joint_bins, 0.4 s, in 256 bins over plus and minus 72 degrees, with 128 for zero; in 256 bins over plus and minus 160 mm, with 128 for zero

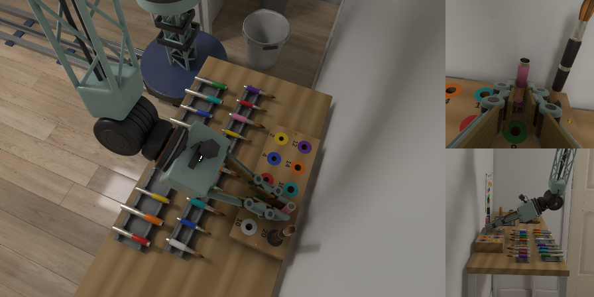R joints -27 63 99 108 58 19, 744 660 874, 2 91 -42, 100 -2 0, 14. Torso joints 164. Camera 882 595 1427, -36 -15 -92, -37 93 -1

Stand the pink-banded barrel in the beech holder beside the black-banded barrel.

128 128 128 128 128 128 38 128
